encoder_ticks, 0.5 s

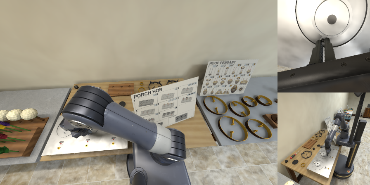R joints -73 54 78 0 47 39, 204 487 79, 0 0 -100, 57 -82 0, 7. Torso joints 582. Base. Camera 13 150 778, 59 -5 -81, -9 -100 0
1212,2668,2937,2049,2587,2487,7,582,0,0,2048

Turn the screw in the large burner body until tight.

1210,2672,2929,2050,2591,2915,0,581,0,0,2048
